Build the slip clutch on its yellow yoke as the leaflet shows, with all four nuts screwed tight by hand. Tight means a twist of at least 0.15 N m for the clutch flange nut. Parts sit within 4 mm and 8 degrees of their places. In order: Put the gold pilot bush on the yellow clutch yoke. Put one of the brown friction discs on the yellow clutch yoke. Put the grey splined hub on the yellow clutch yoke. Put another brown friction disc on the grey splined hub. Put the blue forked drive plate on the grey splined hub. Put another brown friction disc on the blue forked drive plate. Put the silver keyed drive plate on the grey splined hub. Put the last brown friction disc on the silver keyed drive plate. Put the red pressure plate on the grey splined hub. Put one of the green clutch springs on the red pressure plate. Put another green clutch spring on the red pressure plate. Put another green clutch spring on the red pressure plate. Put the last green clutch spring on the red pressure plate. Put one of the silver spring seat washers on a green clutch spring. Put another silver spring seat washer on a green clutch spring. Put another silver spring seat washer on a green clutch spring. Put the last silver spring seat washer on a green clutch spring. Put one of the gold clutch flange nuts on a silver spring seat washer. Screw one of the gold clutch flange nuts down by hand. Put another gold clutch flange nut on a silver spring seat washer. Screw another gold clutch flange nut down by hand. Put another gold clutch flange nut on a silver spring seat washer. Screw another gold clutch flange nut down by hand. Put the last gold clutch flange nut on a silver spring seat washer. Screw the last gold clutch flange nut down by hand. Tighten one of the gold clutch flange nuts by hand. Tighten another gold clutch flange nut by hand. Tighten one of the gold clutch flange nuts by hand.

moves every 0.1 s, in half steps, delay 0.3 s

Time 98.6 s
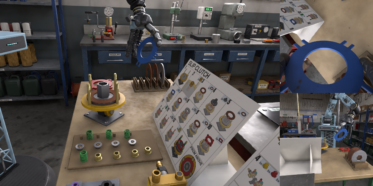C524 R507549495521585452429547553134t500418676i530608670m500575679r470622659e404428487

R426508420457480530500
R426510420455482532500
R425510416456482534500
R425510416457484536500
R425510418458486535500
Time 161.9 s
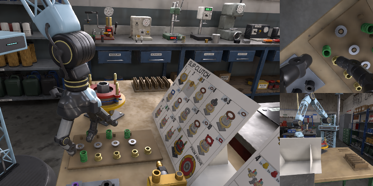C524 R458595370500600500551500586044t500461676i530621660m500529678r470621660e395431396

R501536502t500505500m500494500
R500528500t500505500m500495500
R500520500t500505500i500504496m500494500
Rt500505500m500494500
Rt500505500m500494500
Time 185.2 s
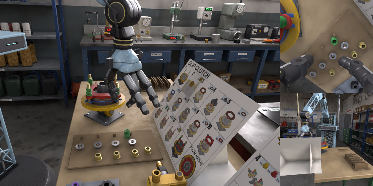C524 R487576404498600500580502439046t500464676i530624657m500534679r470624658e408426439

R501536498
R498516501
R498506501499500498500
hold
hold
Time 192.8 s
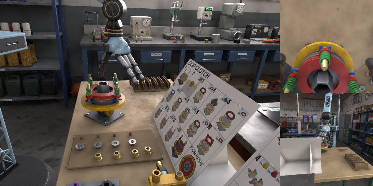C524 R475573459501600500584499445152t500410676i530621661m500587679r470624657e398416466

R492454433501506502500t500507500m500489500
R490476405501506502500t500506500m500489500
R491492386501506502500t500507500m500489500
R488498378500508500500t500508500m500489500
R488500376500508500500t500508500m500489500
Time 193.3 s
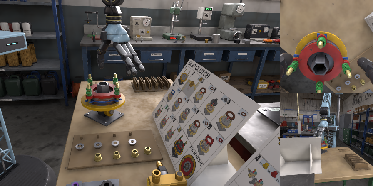C524 R474560451501600500582499443124t500424676i530620661m500571678r470624657e391410462

R488504378500508500500t500508500m500488500
R490512382500506500500t500509499m500488498
R491530392500506500500t500509499m500488493
R490554405500508500500t500509500m500488489
R491580421500508500500t500509500m500489485
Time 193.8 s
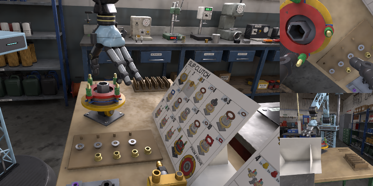C524 R471559420500600500579500438097t500433676i530620661m500554678r470624657e392410448

R494596431500508500500t500510500m500490488
R494602437498506501500t500510498m500497493
R493602443498506499500t500510493m500497497
R496592457499506498500t500511488
R495580470t500511485m500498500
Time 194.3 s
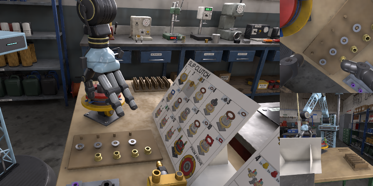C524 R469574397499600501574501433066t500445676i530620661m500535662r470624657e401419434

R498558486t500511487
R499536496t500505498i500504496m500497499r500499501
R500514500t500496503i500505496m500499500r500501500
R500504500t500498500m500501500
Rt500502497m500501501
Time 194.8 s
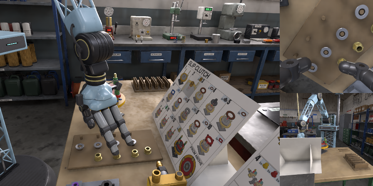C524 R467597386499600501572501431045t500463661i530620661m500532660r470624657e411434423

Rt500501499m500499500
Rt500501498m500499500
R500506500t500503499m500495500
R499514498m500495500
R499528498500502500500t500503499m500495500
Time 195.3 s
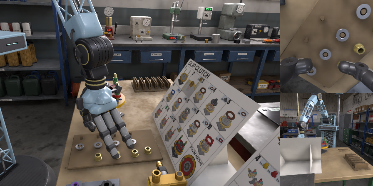C524 R467599386500600501572501431043t500464659i530623659m500531660r470623658e411435423

R498538499t500504500m500495500
R498540499t500506500m500495500
R499536498498500499500m500495500
R500526500t500505500m500495500
R501516502t500504499m500495500
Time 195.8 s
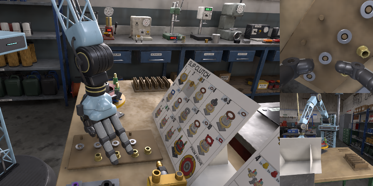C524 R467605386500600501571501430033t500468658i530623659m500524660r470623659e414438421

R500506500t500504499m500495500
Rt500504499m500495500
Rt500501500m500499500
Rt500501499i500501499m500498499r500501499
Rt500503498i500497502m500495497r500497502
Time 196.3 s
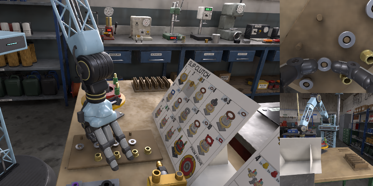C524 R467610386500600500571500430020t500474658i530623659m500518660r470623659e416442421

Ri500492506m500494497r500492506
R500498500t500504498i500491507m500493497r500491507
R500488500i500494505m500494498r500494505
R500470500i500497502r500497502
R499442502500502500500
R498416507500506500500i500499501r500499501e468444533
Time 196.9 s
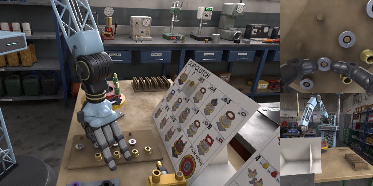C524 R467610386500600500571500430019t500474658i530612667m500517659r470612667e416442421

R494396516500510500500i500497502r500497502e459430546
R493384525500516500500
R491376532501522502500
R489376539501524502500
R485390553501524502500
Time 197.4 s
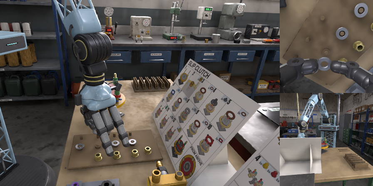C524 R467593387501600500569499427019t500474658i530609670m500517660r470608670e409431427

R478412567501524502500t500505499m500494498
R473446592501524502500
R469474612501526502500
R465492626501526502500
R463496628501524502500
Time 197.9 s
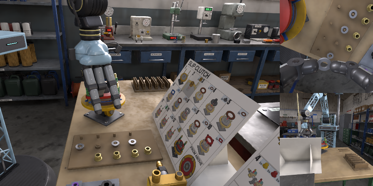C524 R463565399501600500552499415018t500475658i530606671m500516660r470606671e394412442

R461498629501524502500
R461498627501524502500
R465502619501522502500
R470504601501518502500
R480508571501512502500
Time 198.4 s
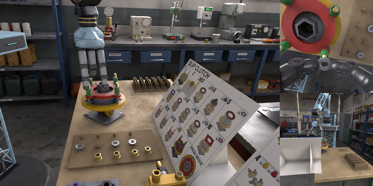C524 R454561430501600500531499405018t500475658i530606671m500516661r470606671e384404460

R487508541501508502500m500493496
R494506516
hold
R501500498502500499500
hold
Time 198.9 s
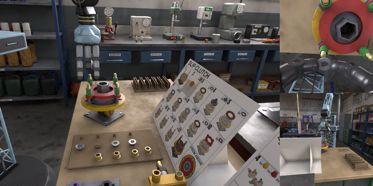C524 R448562453500600499517499401018t500475658i530606671m500516661r470606671e378402472

hold
R500504500
R498508501
R499516498
R499520496
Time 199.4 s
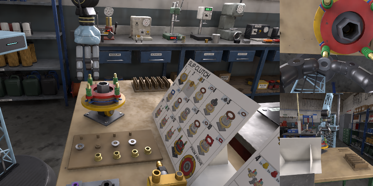C524 R448563453500600500516500401018t500475659i530606671m500516660r470606671e378402472

R499524496
R498524499
R499522498
R500520500
R500520500
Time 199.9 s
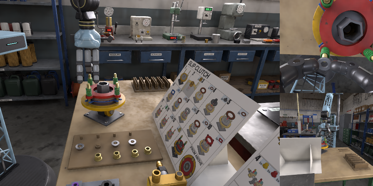C524 R448567453500600500517500401018t500475659i530606671m500516660r470606671e382404472

R498518501
R498512499
R498508499
hold
hold
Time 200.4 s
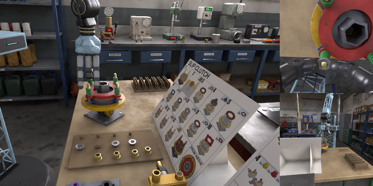C524 R448572453500600500517500401018t500475659i530606671m500516660r470606671e386407472

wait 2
R500498500t500502499m500497499
R500496500t500500501m500499500
R500496500t500499500m500501500
R500492500
R500482500t500498500m500502500
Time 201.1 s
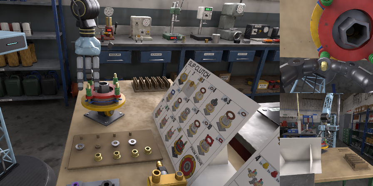C524 R448573453500600500516500401018t500475659i530606671m500516660r470606671e386407472

R499470498t500496499i500508494m500507500r500508494
R500452492t500494499i500513490m500510500r500513490
R500442479500502500500t500491501i500514489m500512500r500514489
R504446451500508500500t500492501i500512491m500510500r500512491
R507464420500512500500t500496500i500507494r500507494
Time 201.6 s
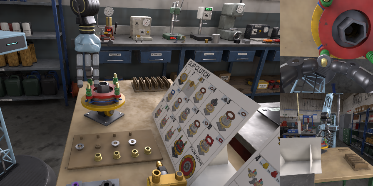C524 R448569453500600500516500401022t500473659i530607671m500518660r470607671e383405472

R511484390500514500500t500500499i500504496r500504496
R511496376501514502500t500501499i500502498r500502498
R509502370501516502500
R509508372500516500500e537522456
R510526380499516498500
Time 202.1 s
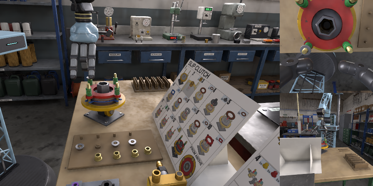C524 R449558437501600500509500400042t500465658i530623658m500531660r470623658e378401465

R508548393498516501500
R509576405498518501500
R508594416499518498500
R506604423499516498500
R505602427499514498500
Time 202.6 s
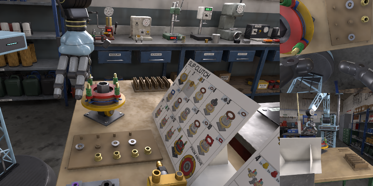C524 R451563406500600500495500400042t500466658i530624657m500532660r470624657e389408452

R504596444499512498500
R503584461498510499500
R501562481
R503540495
R500518500
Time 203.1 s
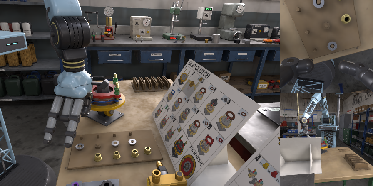C524 R452589386499600501481501402042t500466658i530624657m500532660r470624657e407426436

R500506500499500498500
R498500501
hold
hold
hold
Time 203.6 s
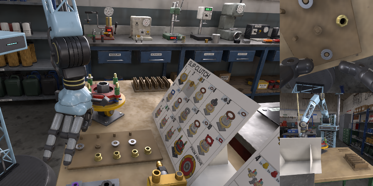C524 R453598383500600500479500402042t500466658i530624657m500532660r470624657e412432432

R500508500t500505500m500496500
R499518498t500506500m500495500
R499530496m500495500
R496538495t500504500m500495500
R497540497t500503500m500495500
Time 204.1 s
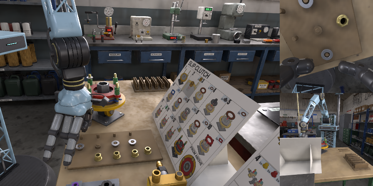C524 R452599384500600500479500402039t500468658i530624657m500530660r470624657e412432432

R499534498m500495500
R500524500t500503500m500495500
R500514500t500503500m500495500
R500506500t500504500m500495500
Rt500504500m500495500
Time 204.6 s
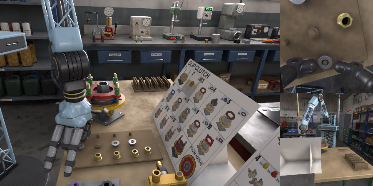C524 R452609383500600500479500402026t500473658i530624657m500523660r470624657e415438428

Rt500499500m500495500
Rt500500499i500499501m500497498r500499501
Rt500502498i500494505m500495497r500494505
Ri500493506m500497497r500493506
R500500500t500505498i500492506m500496498r500492506
R500490500i500492506m500495498r500492506
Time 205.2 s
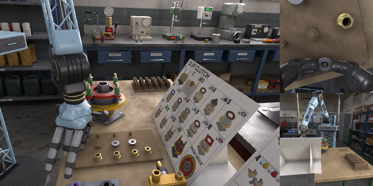C524 R452610383500600500479500402019t500475658i530624657m500517661r470624657e416439427

R500474500i500492506m500494498r500492506
R501450504i500492505r500492505
R505430509i500492505r500492505
R513414523500502500500i500492505r500492505
R520408538i500492505r500492505
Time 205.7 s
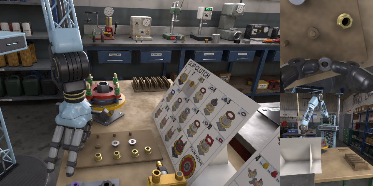C524 R452608383500600500479500402018t500476658i530613666m500517660r470613666e415438428

R528402550i500492505r500492505
R532400559i500492504r500492504
R536400564
R539406566
R542418571i500497501r500497501
